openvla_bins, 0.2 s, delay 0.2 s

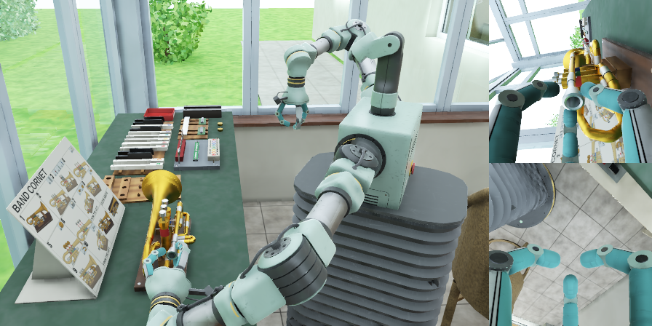R 175 -129 1489, 0 91 42, -19 -41 89, 27, tips 0 -22 132, 18 11 133, -19 11 133. L -167 212 974, -7 -45 89, 34 83 45, 30, tips 0 23 146, 20 -12 146, -20 -12 146. Base. Camera 735, 0 -90 -43

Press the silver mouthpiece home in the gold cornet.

128 128 128 128 128 128 48 128 128 128 128 128 128 128 128 128 129 131 120 128 128 128 59 128 128 128 128 128 128 128 128 128 128 128 128
